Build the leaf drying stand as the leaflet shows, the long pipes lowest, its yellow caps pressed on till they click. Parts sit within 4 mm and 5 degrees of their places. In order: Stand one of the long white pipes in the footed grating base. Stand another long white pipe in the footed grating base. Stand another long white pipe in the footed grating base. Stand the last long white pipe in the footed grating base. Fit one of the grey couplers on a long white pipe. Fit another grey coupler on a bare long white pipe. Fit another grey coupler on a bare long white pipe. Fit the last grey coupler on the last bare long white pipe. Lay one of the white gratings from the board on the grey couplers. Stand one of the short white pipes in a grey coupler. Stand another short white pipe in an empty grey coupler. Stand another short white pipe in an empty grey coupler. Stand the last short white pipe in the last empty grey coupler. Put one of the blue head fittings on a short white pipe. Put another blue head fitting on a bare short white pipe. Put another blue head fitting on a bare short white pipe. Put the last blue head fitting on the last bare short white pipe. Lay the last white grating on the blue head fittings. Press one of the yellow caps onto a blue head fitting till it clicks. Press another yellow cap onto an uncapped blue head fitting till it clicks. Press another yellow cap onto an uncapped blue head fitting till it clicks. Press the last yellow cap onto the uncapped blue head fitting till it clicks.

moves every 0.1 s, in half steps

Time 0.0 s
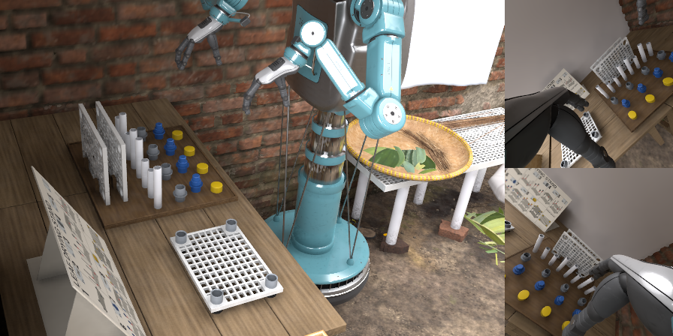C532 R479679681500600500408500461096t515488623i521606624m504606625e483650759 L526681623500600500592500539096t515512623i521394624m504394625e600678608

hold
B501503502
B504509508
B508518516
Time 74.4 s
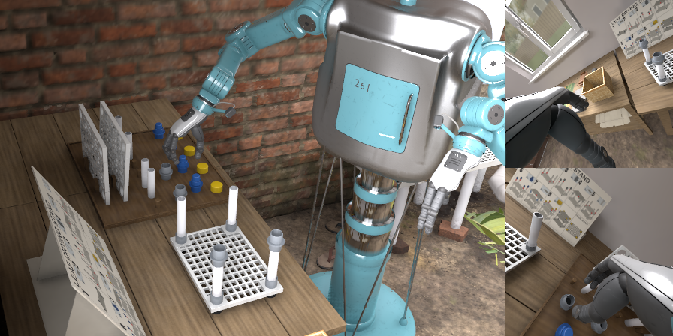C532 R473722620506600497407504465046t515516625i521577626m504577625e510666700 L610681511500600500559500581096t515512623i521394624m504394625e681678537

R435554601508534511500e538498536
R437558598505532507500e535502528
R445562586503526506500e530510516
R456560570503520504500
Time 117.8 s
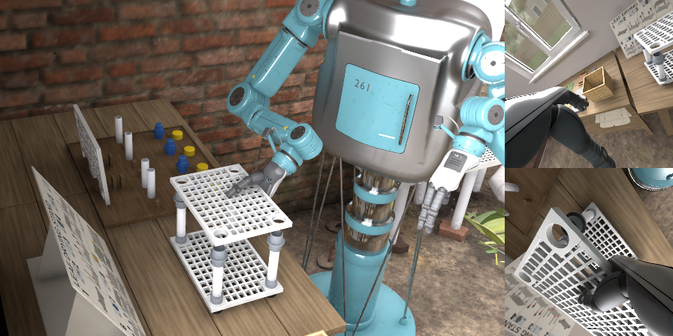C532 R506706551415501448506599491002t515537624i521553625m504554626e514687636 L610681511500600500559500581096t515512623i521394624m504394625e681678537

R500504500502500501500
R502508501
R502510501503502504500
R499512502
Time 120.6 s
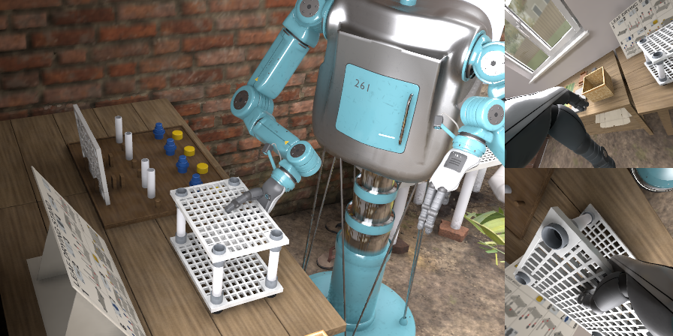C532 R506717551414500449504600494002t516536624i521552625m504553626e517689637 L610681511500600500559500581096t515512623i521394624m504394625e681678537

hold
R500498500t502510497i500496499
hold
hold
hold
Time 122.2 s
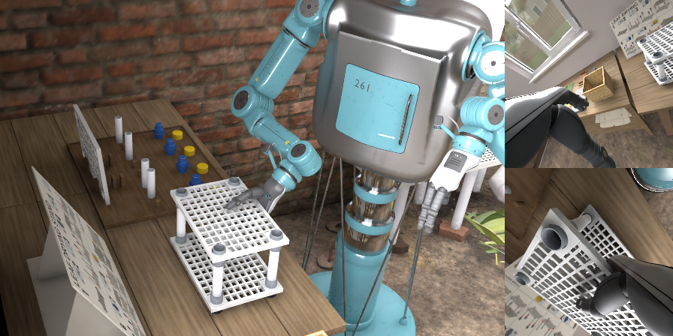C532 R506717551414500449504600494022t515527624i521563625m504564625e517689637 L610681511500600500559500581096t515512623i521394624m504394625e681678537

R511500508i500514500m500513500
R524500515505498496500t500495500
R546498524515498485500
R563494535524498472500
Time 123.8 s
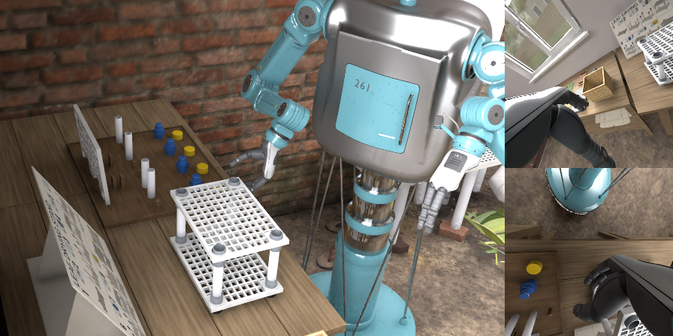C532 R508724607413546515535581453040t515519624i521574625m504574626e524692673 L610681511500600500559500581096t515512623i521394624m504394625e681678537

R422500579468574492500e510478575
R421496576470572493500e510478566
R419492572469572495500
R415490570468574497500
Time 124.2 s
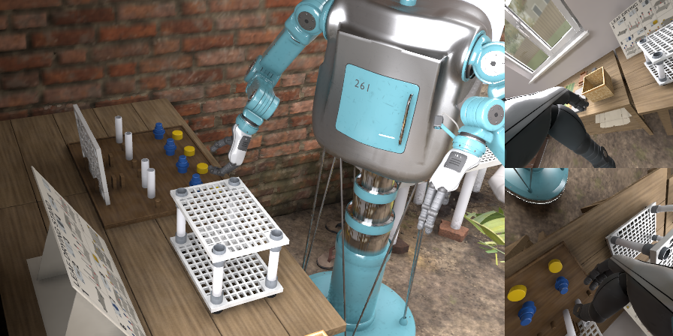C532 R492723624432558545504565424040t515519624i521574625m504574626e526687688 L610681511500600500559500581096t515512623i521394624m504394625e681678537

R413486570468574497500
R413484567467572498500
R413484567466572500500
R413482567465572502500
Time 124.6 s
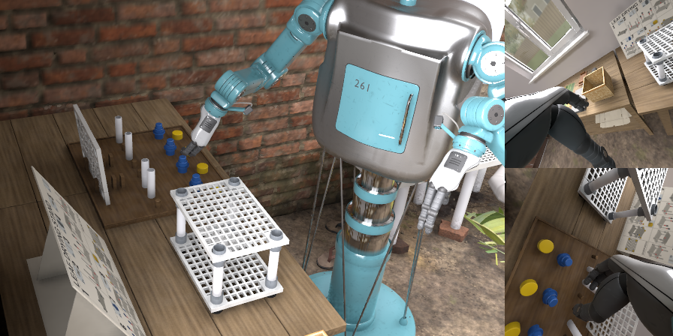C532 R474721639462572558462545419040t515519624i521574625m504574626e530685694 L610681511500600500559500581096t515512623i521394624m504394625e681678537

R410482568465572502500
R407484569466570505500
R408486571465570506500
R408488576465570506500
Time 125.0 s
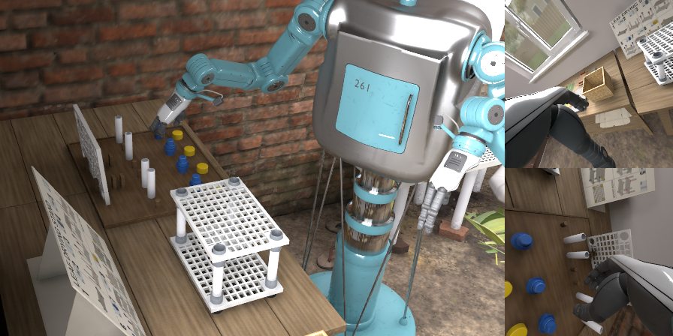C532 R456718654489586549423524441040t515519624i521574625m504574626e532688691 L610681511500600500559500581096t515512623i521394624m504394625e681678537

R406492579464570508500
R402496582466570509500
R402502586466568509500
R403508589467566512500
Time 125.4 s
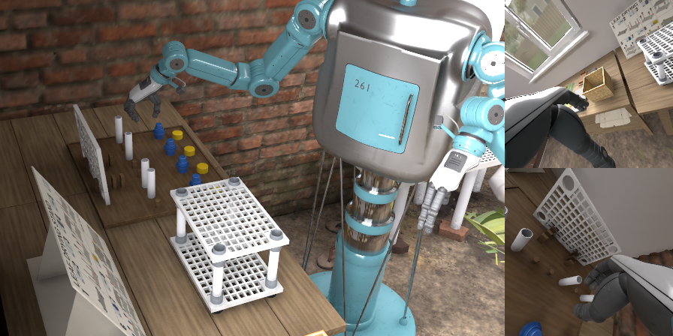C532 R437718671504596526402509483040t515519624i521574625m504574626e526689684 L610681511500600500559500581096t515512623i521394624m504394625e681678537

R405514590468562513500
R408520589470556514500
R418526579476546512500
R434532565481536510500
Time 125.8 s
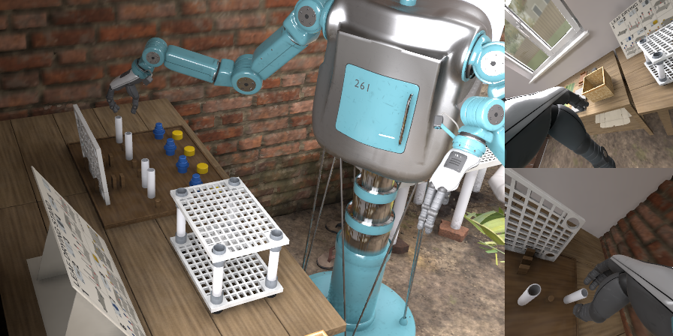C532 R419723688503600503402502520040t515519624i521574625m504574626e514684680 L610681511500600500559500581096t515512623i521394624m504394625e681678537

R457532543490522506500
R477528522498508504500
R489518508
hold
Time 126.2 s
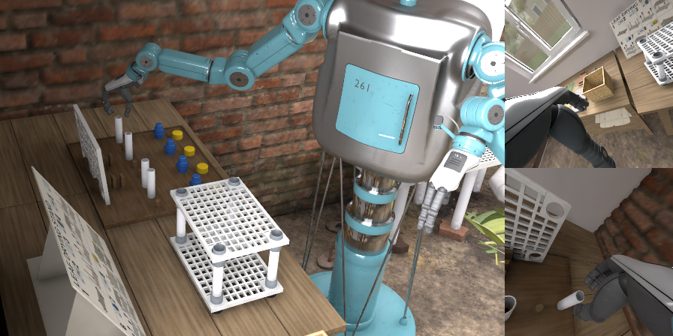C532 R415729693501600500404501527040t515519624i521574625m504574626e509681679 L610681511500600500559500581096t515512623i521394624m504394625e681678537

hold
hold
hold
R501510498t500505500i500496500m500494500
R501524498
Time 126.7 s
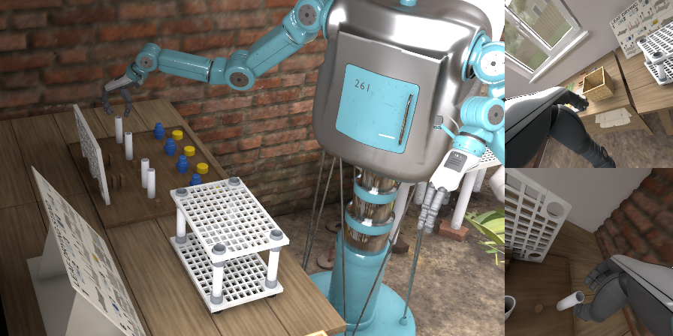C532 R415729693501600500404501526038t515520624i521573625m504573626e509681678 L610681511500600500559500581096t515512623i521394624m504394625e681678536

R500540500t500505500i500496500m500494500
R500552500t500504500i500496500m500494500
R500546500t500504500i500496500m500494500
R500532500t500504500i500496500m500494499
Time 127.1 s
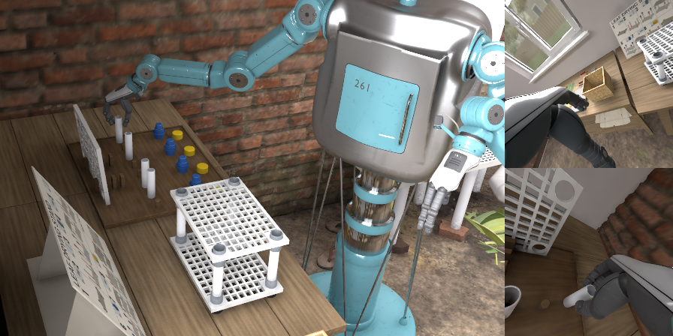C532 R415738693501600500404501526025t515526624i521568625m504564626e509681677 L610681511500600500559500581096t515512623i521394624m504394625e681678536

R500514500t500504500i500496500m500494499
Rt500504500i500496500m500495500
Rt500504500i500496500m500496500
Rt500504500i500495500m500495500
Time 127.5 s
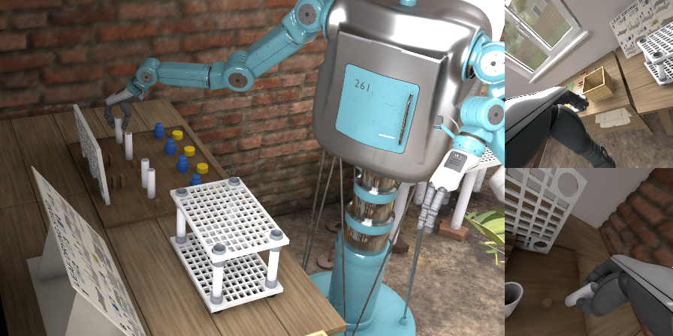C532 R415740693501600500404501526016t515530625i521563625m504558625e508681677 L610681511500600500559500581096t515512623i521394624m504394625e681678536

Rt500499500i500498500m500499500
Rt500504498
Rt500509497i499497498m501499498
R500494500
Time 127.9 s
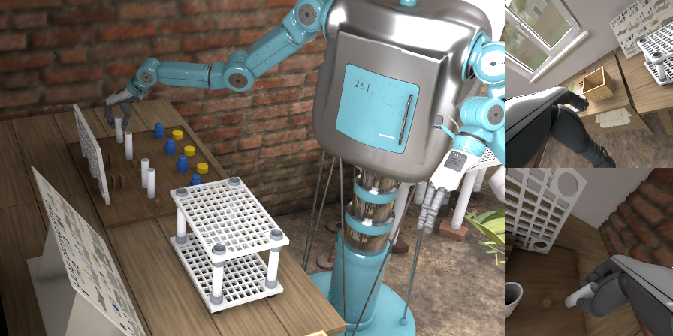C532 R415740693501600500404501526014t515531624i521562625m504558625e508681677 L610681511500600500559500581096t515512623i521394624m504394625e681678536

R500480500i499495499m500497499
R501458498i500495499
R503434495500498500500
R515420476500492500500
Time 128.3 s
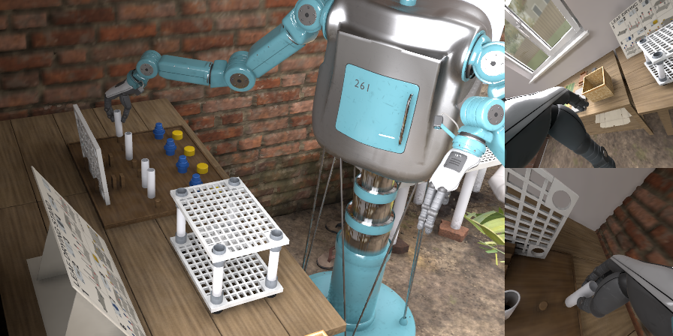C532 R415732692500600500403500526013t515532624i521562625m504557625e510681678 L610681511500600500559500581096t515512623i521394624m504394625e681678536

R530416448500486500500
R546422422500480500500
R554432406499478497500
R559442398499476497500
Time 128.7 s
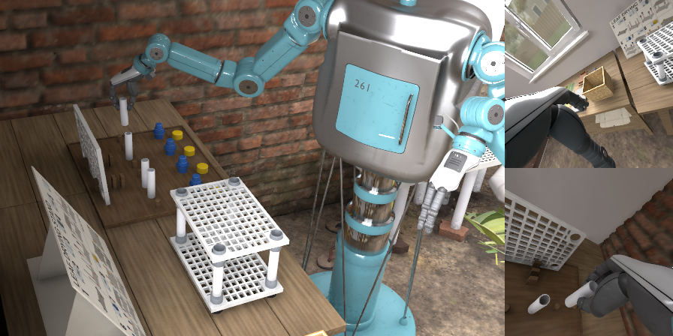C532 R423715678500600501401500514013t515532624i521562625m504557625e517686678 L610681511500600500559500581096t515512623i521394624m504394625e681678536

R561446394499474497500
R562452392499472497500
R561456390499470497500
R560460387498470499500
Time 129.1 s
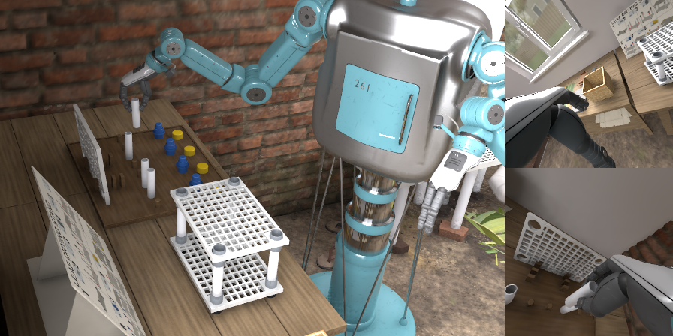C532 R436705655500600501400500494013t515532624i521562625m504557625e521690674 L610681511500600500559500581096t515512623i521394624m504394625e681678536

R561462385498470499500
R561464385499468497500
R561466385499466497500
R559470384499466497500t502507499e489502453
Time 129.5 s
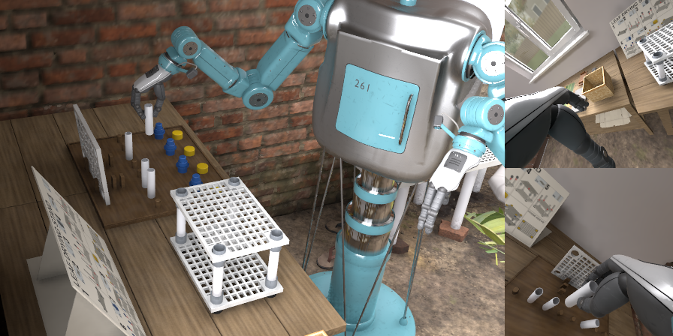C532 R448697631500600501404501471013t515532624i521562625m504557625e520691668 L610681511500600500559500581096t515512623i521394624m504394625e681678536

R558472381499466497500
R556474381498466499500
R556478381498466499500
R556480381498466499500
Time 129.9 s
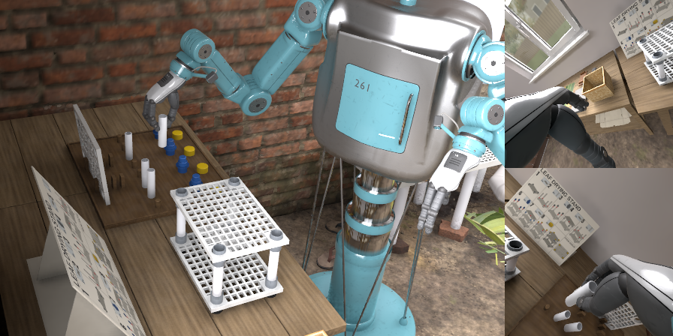C532 R460692606501600501414501449012t516532624i521563625m504556625e517691657 L610681511500600500559500581096t515512623i521394624m504394625e681678537

R556482382498466499500
R556484382498466499500
R555486380498468499500
R553490379499468497500
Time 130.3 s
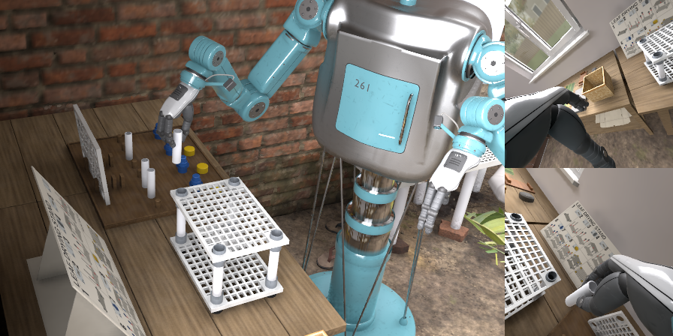C532 R472688581501600501429501430012t516532624i521563625m504556625e514688643 L610681511500600500559500581096t515512623i521394624m504394625e681678537

R553492379498468499500
R553492379498470499500
R553494379498472499500
R553496379498472499500e497464433
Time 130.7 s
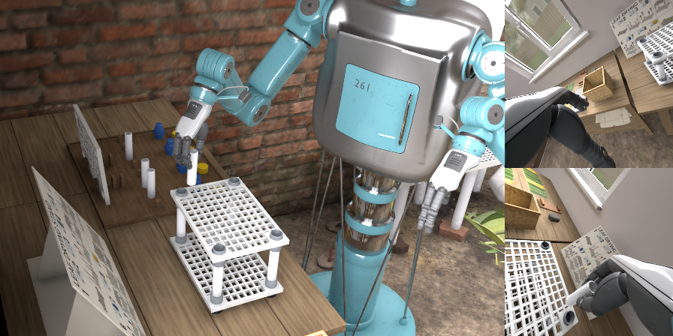C532 R483686555501600502446502416012t516532624i521563625m504556625e515683626 L610681511500600500559500581096t515512623i521394624m504394625e681678537

R553500379498472499500e484454444
R551504378498474499500e481446447
R551510378498478499500e480438444
R546520387498480499500e487440448
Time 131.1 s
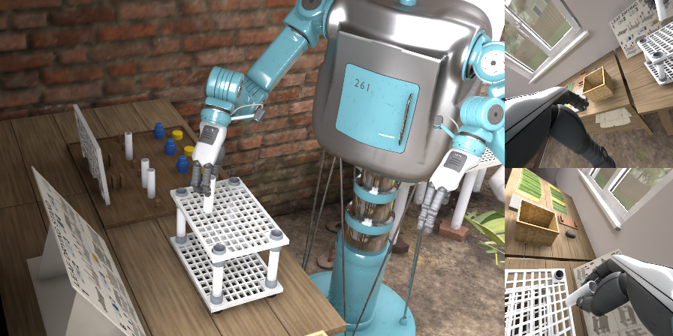C532 R494687529501600503463503407012t516532624i521563625m504556625e511671613 L610681511500600500559500581096t515512623i521394624m504394625e681678537

R537530404496484498500e507454449
R528534431496490500500t500506498i500494498
R516534461
R506526485498498499500
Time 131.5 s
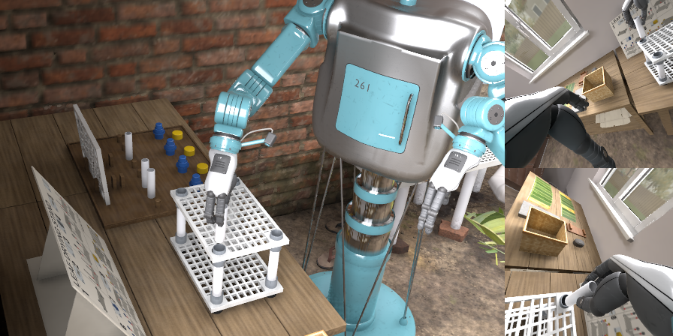C532 R500693513501600502471502404012t515532624i522562625m504556625e513664605 L610681511500600500559500581096t515512623i521394624m504394625e681678537

R500514496t500505499i499496499m500499500
Rt500504499i499497499
hold
Rm500500499
